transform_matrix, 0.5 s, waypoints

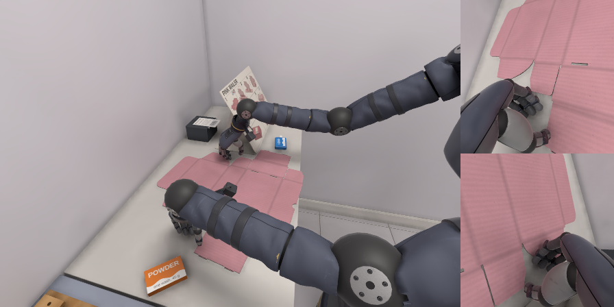R 686 -260 25, -16 -38 -91, 89 35 -30, 31, tips 15 24 124, 21 70 125, 4 70 125, -12 71 122, -28 72 109. L 686 132 22, -12 15 -98, -59 78 19, 31, tips 15 -24 124, 21 -70 125, 4 -70 125, -12 -71 122, -27 -73 109. Base. Camera 474 461 543, 25 -79 -56, -96 -28 -4
right matrix: -0.431 0.889 -0.155 0.686 0.858 0.351 -0.375 -0.260 -0.279 -0.295 -0.914 0.025; gripper: 0.031; thumb: 0.015 0.024 0.124; index: 0.021 0.070 0.125; middle: 0.004 0.070 0.125; ring: -0.012 0.071 0.122; little: -0.028 0.072 0.109
left matrix: -0.795 -0.595 -0.118 0.686 -0.607 0.781 0.148 0.132 0.004 0.189 -0.982 0.022; gripper: 0.031; thumb: 0.015 -0.024 0.124; index: 0.021 -0.070 0.125; middle: 0.004 -0.070 0.125; ring: -0.012 -0.071 0.122; little: -0.027 -0.073 0.109
base: 0.000 0.000 0.000

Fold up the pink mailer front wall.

right matrix: -0.431 0.889 -0.152 0.686 0.858 0.352 -0.374 -0.260 -0.279 -0.292 -0.915 0.017; index: 0.021 0.071 0.125; little: -0.027 0.072 0.109
left matrix: -0.795 -0.596 -0.114 0.687 -0.606 0.781 0.151 0.132 -0.001 0.189 -0.982 0.013; thumb: 0.015 -0.024 0.125; middle: 0.004 -0.069 0.125
